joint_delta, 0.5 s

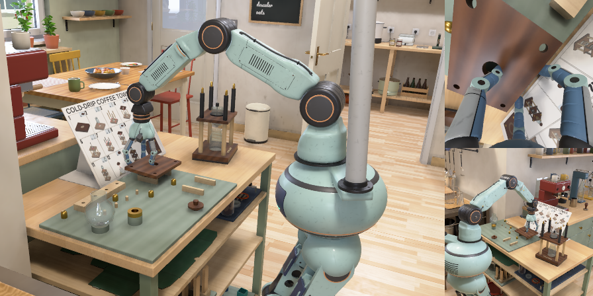R joints 19 52 76 2 47 3, 565 -205 68, 0 -1 -100, 92 -40 0, 69, tips 0 -37 155, 39 22 146, -39 23 147. Torso joints 309. Base. Camera 262 1290 657, 1 -94 -33, -100 -3 4

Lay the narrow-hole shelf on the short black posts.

R504394483500626499485t500513498i498493499m504491499 B500500500
